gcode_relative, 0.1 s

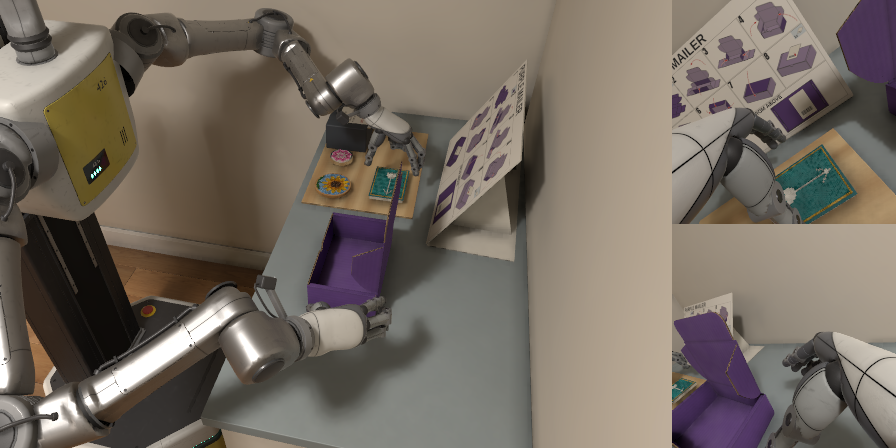R 649 -183 936, -9 79 -61, 99 15 5, 104, tips 9 -10 133, 25 110 136, 7 113 135, -11 113 131. L 656 304 879, 2 0 -100, -100 1 -2, 101, tips 9 7 134, 26 -110 135, 7 -109 135, -11 -43 71. Base. Camera 773 -782 1689, -17 72 -68, 97 22 -1

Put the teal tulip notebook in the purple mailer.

T2 G91 G1 X0.3 Y0.1 Z-13.5 A0.0 B0.0 C0.0 S100.4
